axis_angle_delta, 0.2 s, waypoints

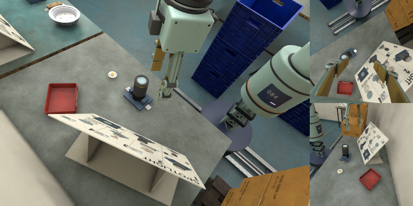R 755 -398 283, 0 0 -100, 63 78 0, 104. Base. Camera 1057 -246 678, -49 -23 -84, -66 73 19

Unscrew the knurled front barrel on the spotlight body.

position: -1.7 -3.4 -1.9; rotation: 0.00 0.00 -1.00 22.0; gripper: 7.9
